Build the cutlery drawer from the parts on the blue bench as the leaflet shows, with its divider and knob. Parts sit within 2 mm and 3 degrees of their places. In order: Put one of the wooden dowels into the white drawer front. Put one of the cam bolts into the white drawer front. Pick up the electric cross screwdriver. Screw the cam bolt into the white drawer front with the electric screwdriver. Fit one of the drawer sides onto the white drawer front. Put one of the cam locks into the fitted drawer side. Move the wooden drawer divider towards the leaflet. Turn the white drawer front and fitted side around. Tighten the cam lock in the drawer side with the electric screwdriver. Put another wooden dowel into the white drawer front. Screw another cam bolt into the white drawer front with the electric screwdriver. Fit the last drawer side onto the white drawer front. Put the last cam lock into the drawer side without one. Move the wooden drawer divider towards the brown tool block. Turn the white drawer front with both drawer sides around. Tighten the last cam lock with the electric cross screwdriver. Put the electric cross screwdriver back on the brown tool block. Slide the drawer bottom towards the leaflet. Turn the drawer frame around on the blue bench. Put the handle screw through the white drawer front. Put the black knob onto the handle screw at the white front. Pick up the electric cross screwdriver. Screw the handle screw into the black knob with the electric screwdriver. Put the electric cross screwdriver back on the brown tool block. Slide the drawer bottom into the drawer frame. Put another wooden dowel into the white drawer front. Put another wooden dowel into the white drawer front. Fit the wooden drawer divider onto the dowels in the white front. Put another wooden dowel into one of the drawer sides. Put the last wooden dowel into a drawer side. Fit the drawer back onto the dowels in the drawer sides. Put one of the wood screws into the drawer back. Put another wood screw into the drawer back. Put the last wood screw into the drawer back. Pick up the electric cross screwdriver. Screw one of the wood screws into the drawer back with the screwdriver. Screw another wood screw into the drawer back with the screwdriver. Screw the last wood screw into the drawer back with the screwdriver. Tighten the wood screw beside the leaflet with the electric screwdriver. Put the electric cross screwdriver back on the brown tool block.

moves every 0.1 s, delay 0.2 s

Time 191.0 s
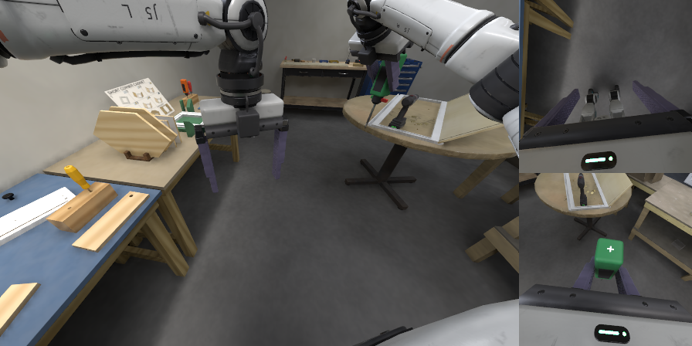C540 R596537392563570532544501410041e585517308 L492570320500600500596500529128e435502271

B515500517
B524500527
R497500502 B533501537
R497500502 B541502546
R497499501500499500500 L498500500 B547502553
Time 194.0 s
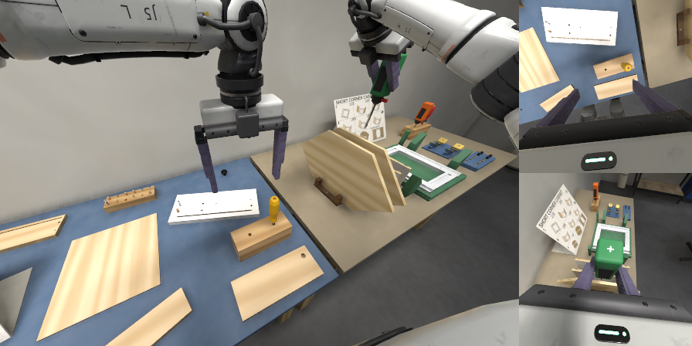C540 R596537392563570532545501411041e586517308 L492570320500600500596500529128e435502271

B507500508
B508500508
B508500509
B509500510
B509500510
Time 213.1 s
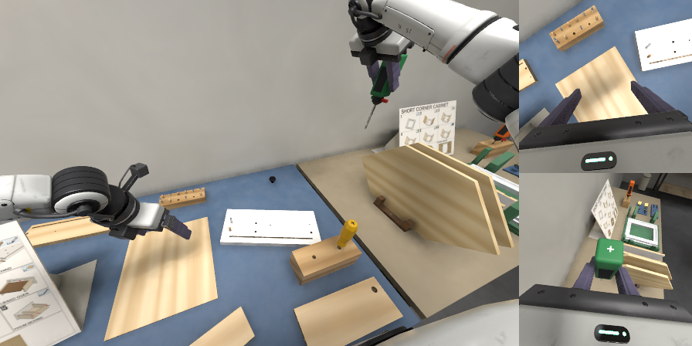C540 R596537391563570532545500411041e587517307 L433616317503595531600500490120e382521249

L500500500
hold
hold
L491501489499495497496
L482503477498490494500e479512472
L476504469498486492500e473519460
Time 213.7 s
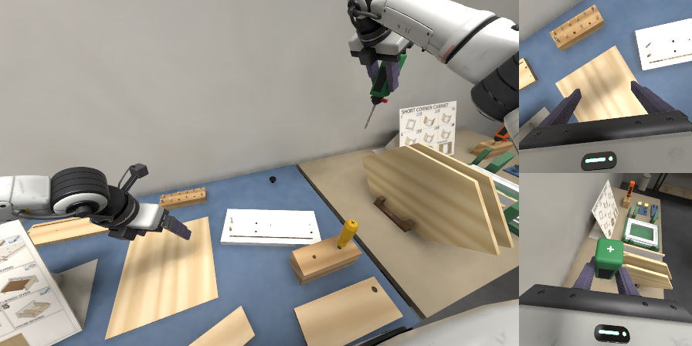C540 R596537392563570532545501411041e586517308 L432616317504595531600499491120e380522246

L472505466498484491500
L471506465497484491500e477520448
L472505465496484491500e482523448
L471505464496484492500e488520448
L470505464496483492500
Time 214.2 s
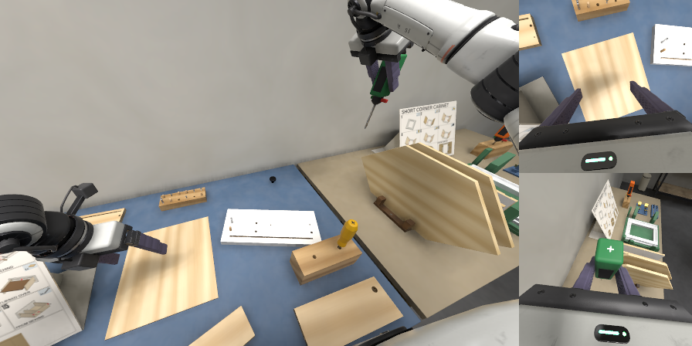C540 R596537392563570532545500411041e586517308 L418619300511595529597483519116e366533220

L471505464496483491500
L472505464495484491500
L472505465495484492500
L471505465495484492500
L471505464494484492500
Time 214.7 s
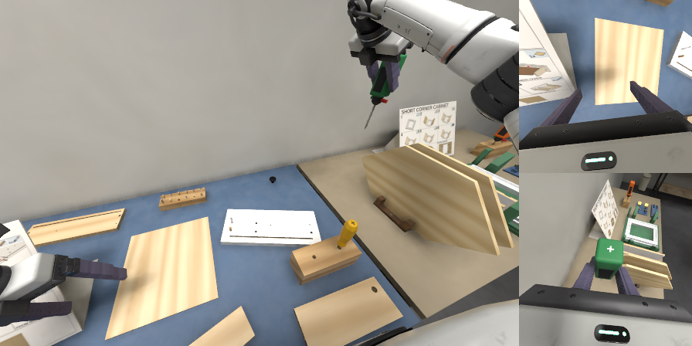C540 R596537392563570532545500411041e586517308 L402622280518595526582471550116e366543191

L470505465494484492500e514516462
L471505465494484492500e515516466
L471505465494484492500e516515469
L471504464493484493500
L471505464493484493500
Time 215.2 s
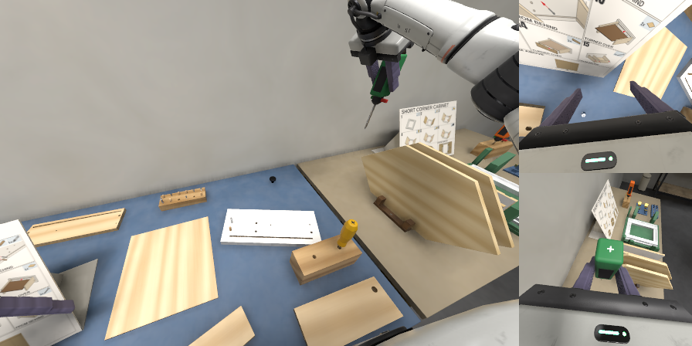C540 R596537392563570532545501411041e586517308 L385624261526594523557466575116e374551169

L471505465493484493500
L471505465493484493500
L471505464492484493500e508504490
L470505465492484493500e505504494
L471505465492484493500e502500497
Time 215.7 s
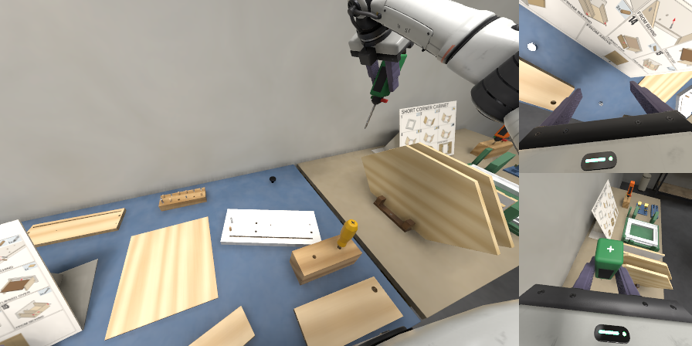C540 R596537392563570532545501411041e586517308 L369626241532592520526471592116e380554160

L471505464491484493500e500497499
L471504465491485493500e498499503
L471504465491485494500
L471505465491485494500
L472505465491485494500
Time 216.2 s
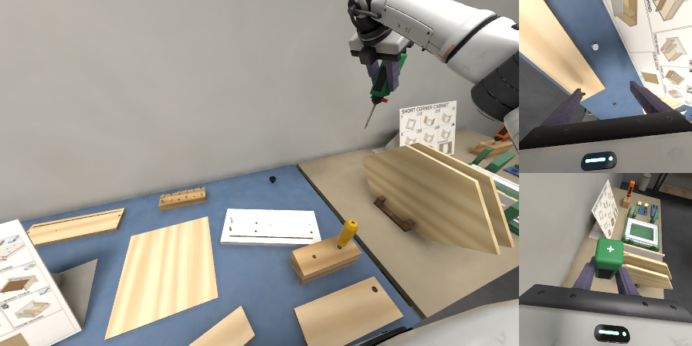C540 R596537392563570532545501411041e586517308 L353629222540590517494484599116e380554160

L475504471492487495500
L481504477494490496500
L489502487
L496501496498499500500
L499500500499500501500
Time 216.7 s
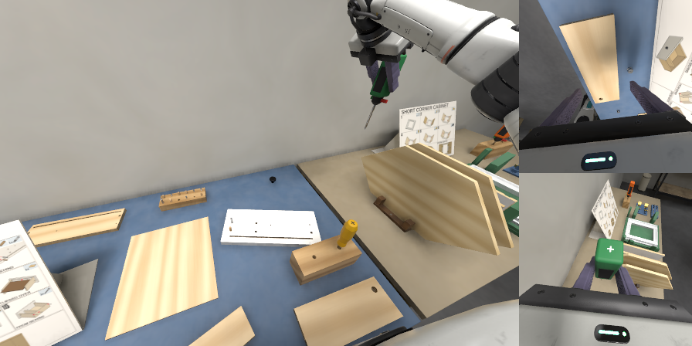C540 R596537392563570532545501411041e586517308 L340631206545588515469499595116e375551166

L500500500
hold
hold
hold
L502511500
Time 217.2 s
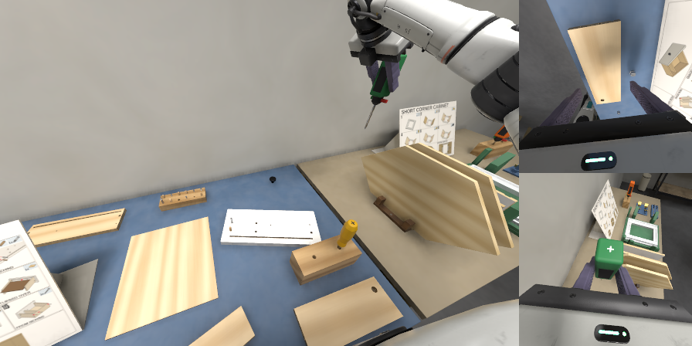C540 R596537392563570532545501411041e586517308 L340631206544588515469500595116e375551166

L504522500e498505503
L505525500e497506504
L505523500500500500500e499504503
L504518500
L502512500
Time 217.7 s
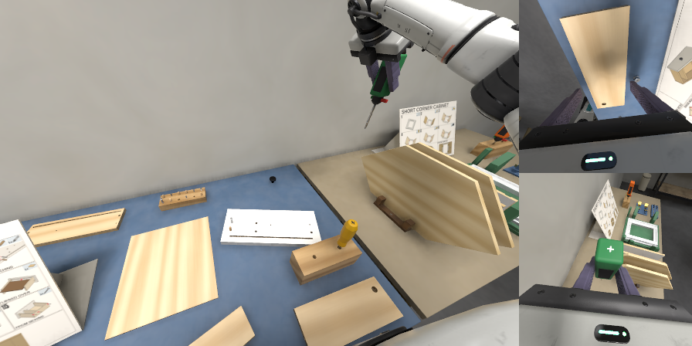C540 R596537392563570532545501411041e586517308 L342641206545588514469500595116e375553167

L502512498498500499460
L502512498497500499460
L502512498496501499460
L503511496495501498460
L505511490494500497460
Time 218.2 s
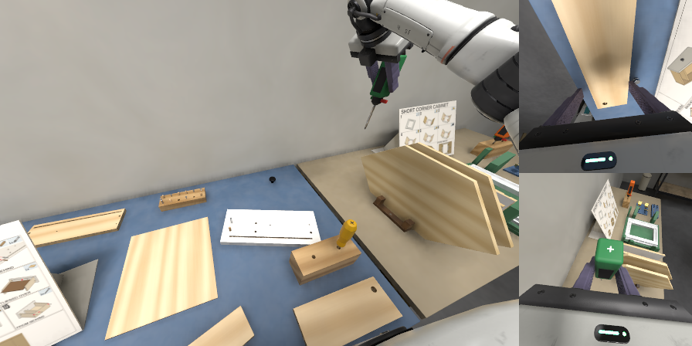C540 R596538392563570532545501411041e586517307 L340641209543588519469494595090e374554167

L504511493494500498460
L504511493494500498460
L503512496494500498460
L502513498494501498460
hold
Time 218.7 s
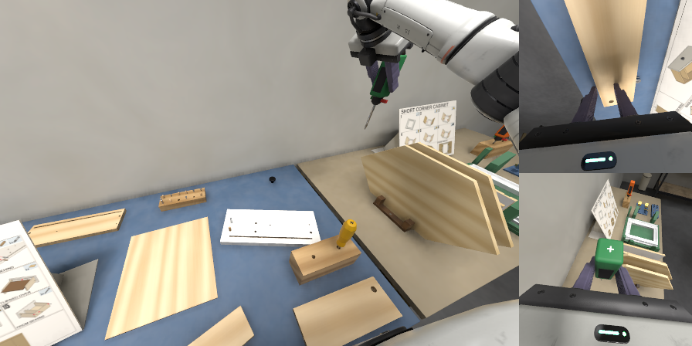C540 R596538392563571533545501411041e585517308 L341641207544588518469496595040e374554167

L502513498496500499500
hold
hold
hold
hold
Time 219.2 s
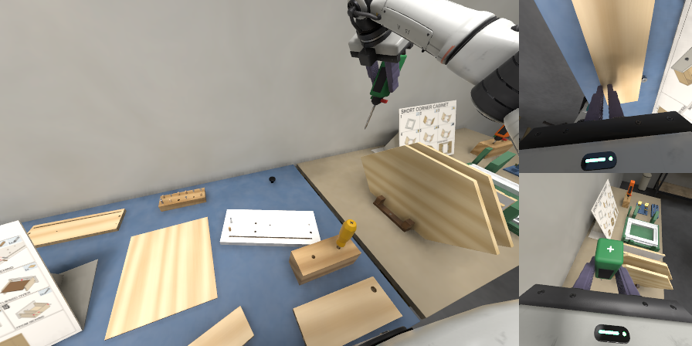C540 R596538392563571532545501411041e585517308 L341641207545588515469500595000e373553169

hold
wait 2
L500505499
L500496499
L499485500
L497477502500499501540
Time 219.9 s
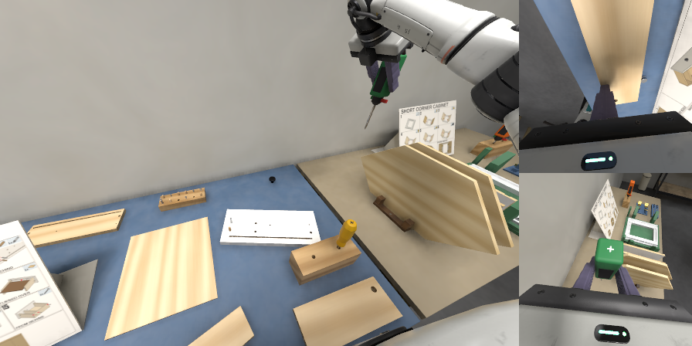C540 R596537392563570532545501411041e586517308 L342640206545588514469501595000e375552167

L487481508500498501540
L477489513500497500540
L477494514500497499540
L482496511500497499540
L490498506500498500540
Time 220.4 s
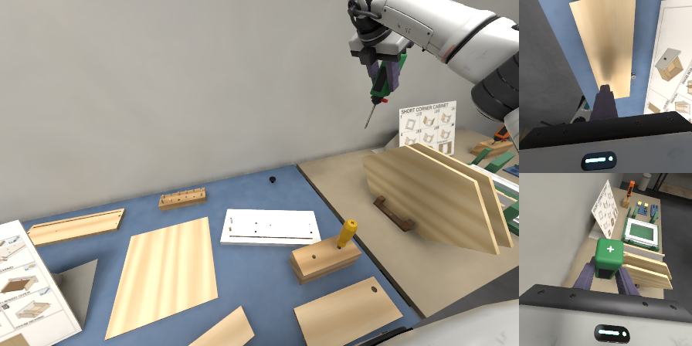C540 R596537392563570533545501411041e586517308 L335632210544588516466500594004e371549174

L496500502500499501540
L499501499500500501540
L500501499500500500540
hold
hold
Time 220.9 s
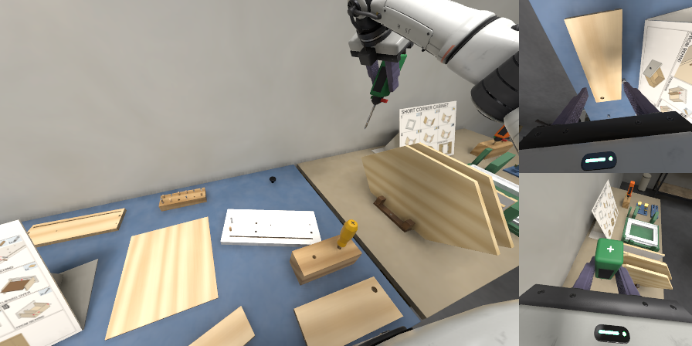C540 R596537392563570532545501411041e586517308 L332631213544588517464500593106e369548178

L500500500
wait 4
L500501499
hold
hold
hold
L502510500e498496503
L504521501e497494508
L505525502e496496510
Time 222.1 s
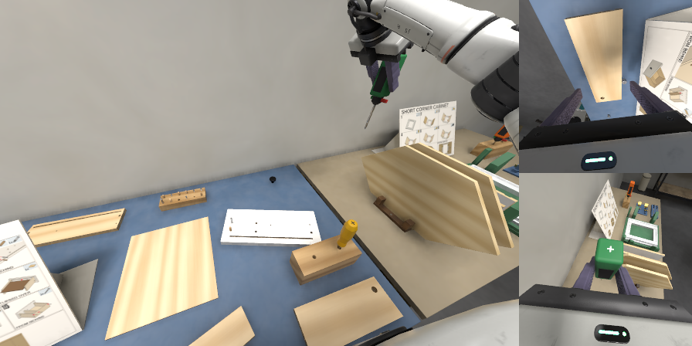C540 R596537392563570532545501411041e586517308 L332632213544588517463500593116e369547178

L504523502501500501500e496499510
L502517500
L501511499
L500506500500500500500
L500502500
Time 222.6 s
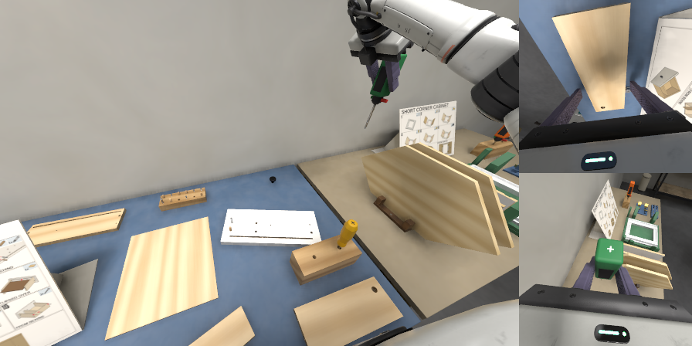C540 R596537392563570532545501411041e586517308 L334643213544588517464500593116e367547183

hold
L500500500500500500460
L500500500500500500460
L500500500500500500460
hold
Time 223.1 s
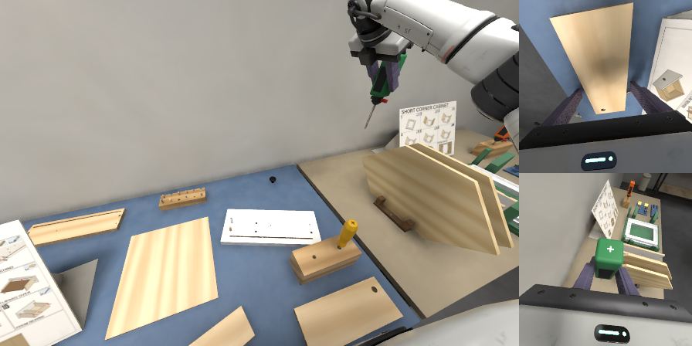C540 R596537392563570532545501411041e586517308 L334644213544588517464500593116e367547184

L500500500500500500460
L500501499500500500490
L500501499500500500490
L500501499500500500490
hold
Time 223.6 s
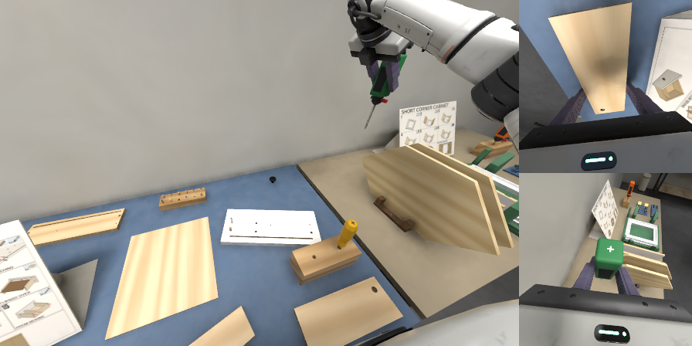C540 R596537392563570532545501411041e586517308 L334644213544588517464499593095e367547184

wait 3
L500489500
L502478500e505496482
L509474504498497498500e507495479
L518476509496493496500e508496478
L527483513494490495500
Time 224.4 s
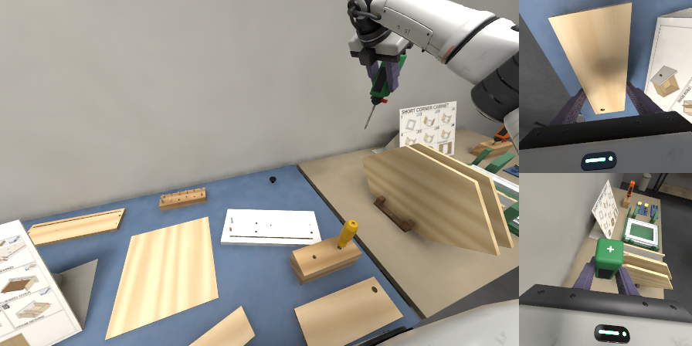C540 R596538392563570532545501411041e587517308 L335639214544588517463500593095e370546178

L535489517492487493500
L539492519491486492500
L540492519491486492500
L541491519491485493500
L541491519490485493500
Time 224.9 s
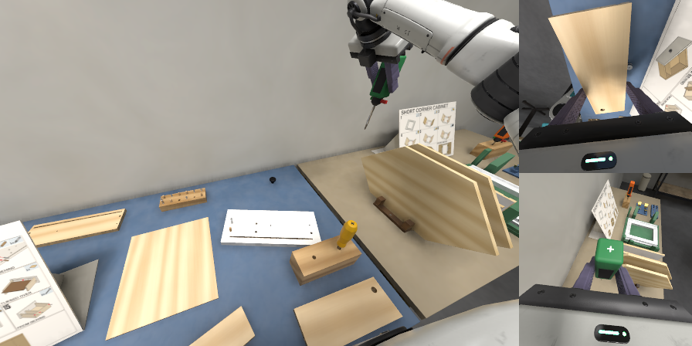C540 R596538392563570532545501411041e586517308 L352631222549586514445518581095e374544168

L540492519490486492500
L540492519490486492500
L540492519490486493500e502500499
L540492518489486493500e500501501
L539492519489486493500e498501504
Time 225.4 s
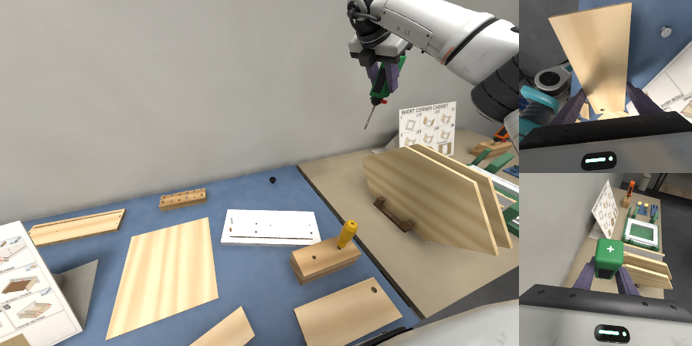C540 R596538392563570532545500411041e586517308 L375627232556582512429540558095e375543166

L539491519489487493500
L539491519488487493500
L539492519488487493500
L538492520488487494500
L537492521488487494500
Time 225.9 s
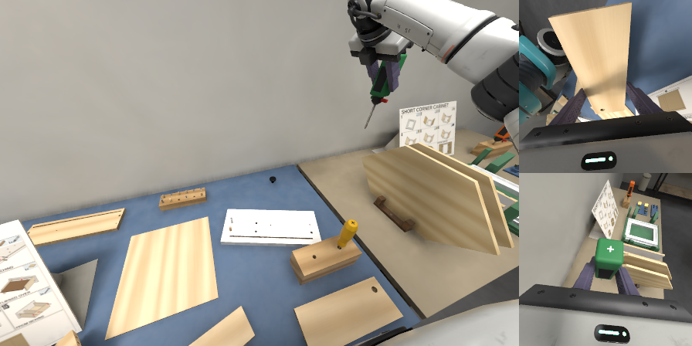C540 R596537392563570532545501411041e586517308 L396622242562578509423558527095e373542169

L534492524488487494500
L531492527487487494500
L529492530487488494500
L527492533487488494500
L525492534487488494500
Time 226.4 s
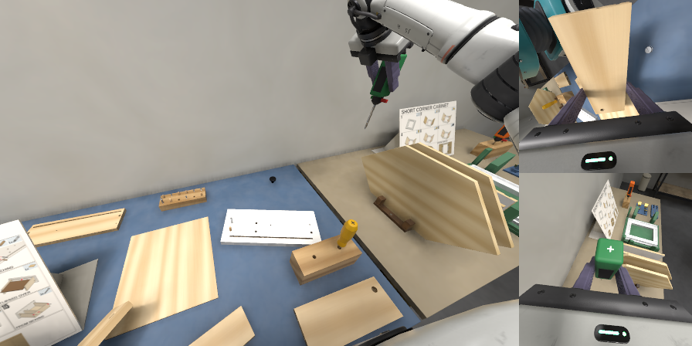C540 R596537392563570532545501411041e586517308 L416618255568573507428569493095e368544182

L524492535487488495500
L524492536487488495500
L524493536486489495500e496502541
L524493535486489495500
L523492536486489495500
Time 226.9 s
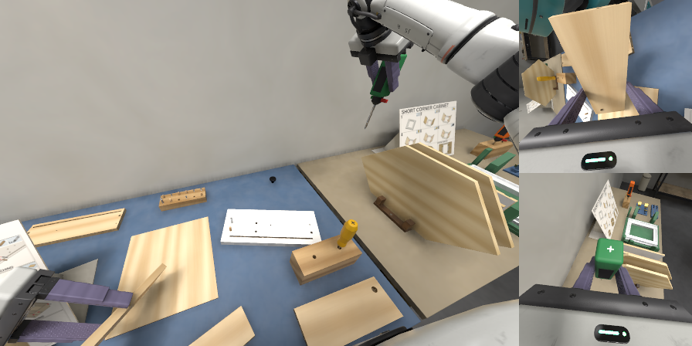C540 R596537392563570532545501411041e586517308 L430614275574567504440569459095e364547204

L524492535486489495500
L524492535486489495500
L524492536486489496500
L524493536485490496500
L524493535485490495500
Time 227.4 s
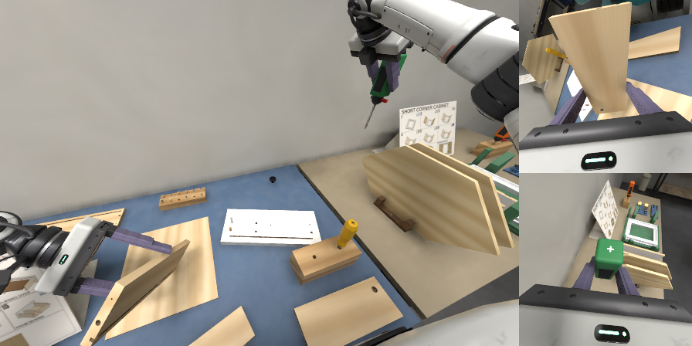C540 R596537392563570532545501411041e586517308 L444611294579561502457557430095e368549227

L524492535485490495500
L524492536485490496500e519498538
L524492536485491496500
L524492535485491496500
L524493535485491496500
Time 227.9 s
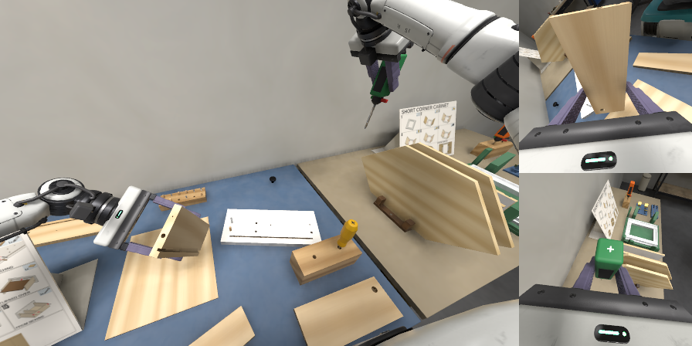C540 R596537392563570533545501411041e586517308 L457607314583555499475535410095e378549249

L524492536485491497500
L523492535485492497500
L520493530487493497500
L516495523489494497500
L509497513494496498500
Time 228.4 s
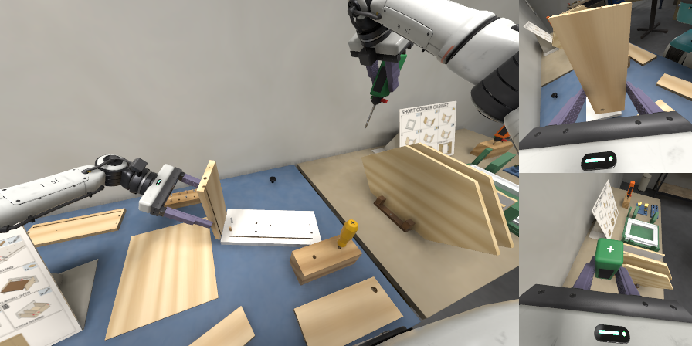C540 R596537392563570532545501411041e586517307 L471603333587549496491507401095e395551266

hold
hold
hold
L500499500
hold
